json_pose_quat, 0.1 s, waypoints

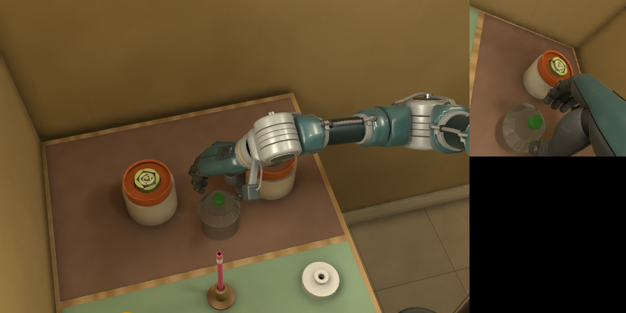R 161 -628 993, 0 1 -100, 27 -96 -1, 58, tips 15 9 125, 21 82 126, 4 82 125, -12 83 121, -27 85 109. Base. Camera 664 -286 2013, -48 -29 -83, -52 85 0
{"arm": {"position": [0.161, -0.628, 0.993], "rotation": [0.006, -0.991, -0.136, -0.001], "gripper": 0.058, "thumb": [0.015, 0.009, 0.125], "index": [0.021, 0.082, 0.126], "middle": [0.004, 0.082, 0.125], "ring": [-0.012, 0.083, 0.121], "little": [-0.027, 0.085, 0.109]}, "base": [0.000, 0.000, 0.000]}

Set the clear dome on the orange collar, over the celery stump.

{"arm": {"position": [0.161, -0.629, 0.994], "gripper": 0.054, "thumb": [0.015, 0.015, 0.124], "index": [0.021, 0.081, 0.126]}, "base": [0.000, 0.000, -0.001]}
